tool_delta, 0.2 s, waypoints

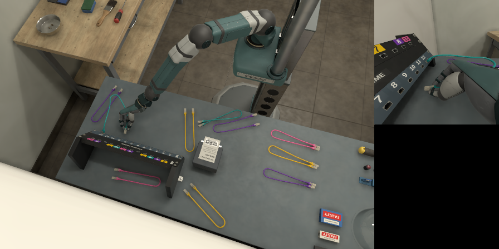R -377 1210 482, -20 67 -71, -96 2 29, 1, tips 15 36 124, 16 59 126, 7 45 64. Base. Camera 2090, -5 93 38, 100 5 0

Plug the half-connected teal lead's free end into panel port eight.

R494501514499500500499t501507498i501492497m500500500 B500500500
